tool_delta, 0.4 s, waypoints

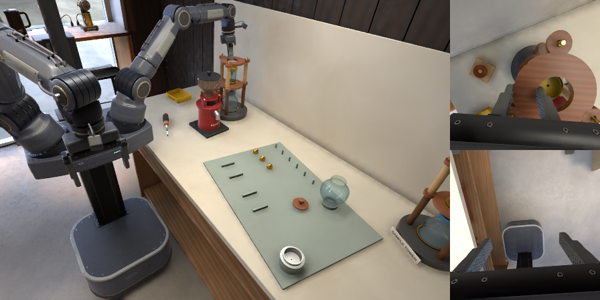R -292 463 511, 0 100 0, -80 0 -60, 110. L 49 465 1465, 14 99 2, 19 0 -98, 37. Base. Camera 781, 2 60 80, 100 -4 0

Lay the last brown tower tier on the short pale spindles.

R501500500500500500500 L500500500500500500512 B499500500
